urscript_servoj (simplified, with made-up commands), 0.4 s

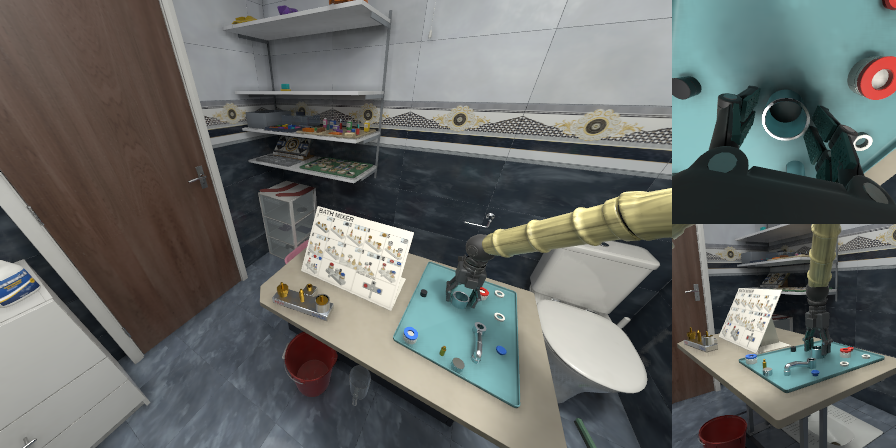R joints 130 44 13 100 -60 -45 44, 720 -467 38, 1 0 -100, -36 -93 -1, 70. Torso joints 629. Base. Camera 141 -1 702, 86 0 -51, 0 -100 0
servoj([2.2770, 0.7694, 0.2314, 1.7402, -1.0495, -0.7782, 0.7744])
rq_move(96)
set_torso([0.629])
set_base([0.000, 0.000, 0.0000])

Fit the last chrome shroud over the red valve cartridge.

servoj([2.2770, 0.7660, 0.2293, 1.7393, -1.0504, -0.7776, 0.7764])
rq_move(158)
set_base([0.000, 0.000, 0.0003])
